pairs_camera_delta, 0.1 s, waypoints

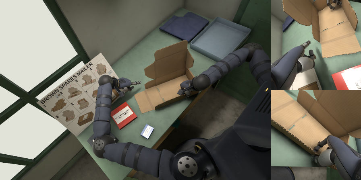R 302 34 960, 23 66 71, -35 -63 70, 19, tips 15 41 123, 21 55 125, 4 94 128, -12 52 121, -28 50 109. L -49 16 1001, 7 56 82, -74 58 -34, 0, tips 26 -84 87, 27 -145 96, 5 -40 64, -10 -38 59, -21 -38 54. Camera 1712, -14 -50 -86

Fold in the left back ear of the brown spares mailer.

R: position x=+1 y=+5 z=+9 rotation rx=-1.5 ry=+0.5 rz=-0.1 grip=-15 thumb thumb_x=+1 thumb_y=+13 thumb_z=-5 index index_x=-1 index_y=-10 index_z=-4 middle middle_x=+0 middle_y=+20 middle_z=-2 ring ring_x=+1 ring_y=-3 ring_z=-2 little little_x=+0 little_y=+0 little_z=+0 | L: position x=-2 y=-1 z=+6 rotation rx=-0.1 ry=-0.1 rz=+0.4 thumb thumb_x=+0 thumb_y=+1 thumb_z=+0 index index_x=+0 index_y=+0 index_z=-2 middle middle_x=+0 middle_y=-1 middle_z=+1 ring ring_x=+0 ring_y=+0 ring_z=+0 little little_x=+1 little_y=+0 little_z=+1
